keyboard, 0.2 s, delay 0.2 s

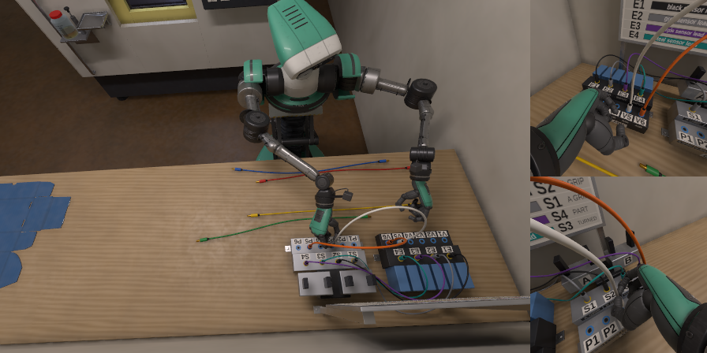R 200 894 183, 52 71 -48, -68 1 -73, 0, tips 18 37 107, 20 53 108, 7 46 63, -10 43 55, -22 42 51. L 455 887 277, -50 76 -41, -63 1 77, 11, tips 17 -28 106, 17 -66 108, 6 -43 74, -10 -40 66, -21 -39 59. Base. Camera 1003, -4 89 45, 100 5 0

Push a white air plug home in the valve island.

R> thumb 0 -2 1 index 0 2 1
